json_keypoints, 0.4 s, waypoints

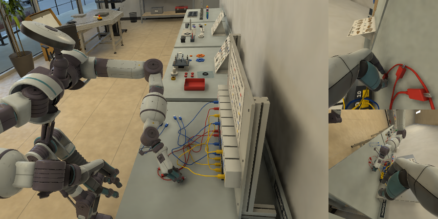R 535 -566 1142, 64 4 -76, 1 100 6, 8, tips 21 38 153, 23 79 155, 8 54 93. L 720 -222 871, 63 13 -77, -26 97 -5, 9, tips 21 -37 153, 23 -79 155, 8 -55 93. Base. Camera 837 -1181 1830, -15 85 -50, 99 14 -6
{"right": {"points": [458.0, -570.2, 1233.9, 535.2, -579.7, 1141.5, 535.4, -551.6, 1143.1], "thumb": [21.0, 37.8, 153.5], "index": [23.2, 78.7, 155.1], "middle": [8.4, 54.0, 93.1]}, "left": {"points": [644.5, -237.7, 962.7, 716.2, -208.3, 869.9, 723.7, -236.5, 871.4], "thumb": [21.3, -37.1, 152.9], "index": [23.4, -78.7, 154.6], "middle": [8.3, -54.7, 92.8]}, "base": [0.0, 0.0, 0.000]}

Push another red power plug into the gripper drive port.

{"right": {"points": [457.8, -570.2, 1233.8, 535.1, -579.9, 1141.4, 535.3, -551.3, 1143.0], "thumb": [21.1, 37.6, 153.5], "index": [23.4, 78.6, 155.0], "middle": [8.3, 54.2, 92.7]}, "left": {"points": [644.6, -237.4, 960.9, 716.5, -208.3, 868.1, 723.9, -236.4, 869.6], "thumb": [21.5, -36.5, 153.0], "index": [23.2, -78.8, 154.6], "middle": [8.3, -54.7, 92.7]}, "base": [0.2, 0.0, 0.000]}
